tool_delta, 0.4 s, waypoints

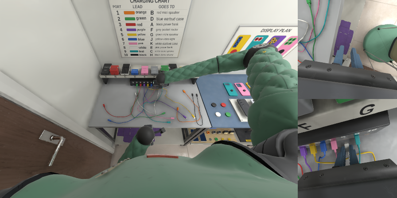R 93 714 651, 0 89 46, 100 0 0, 12. L 12 705 210, 13 94 30, 6 30 -95, 21. Base. Head -9 54. Camera 1550, 0 82 58, 100 0 0

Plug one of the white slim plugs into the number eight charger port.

R501498500500500500488 L500500500 B500500499 E504499
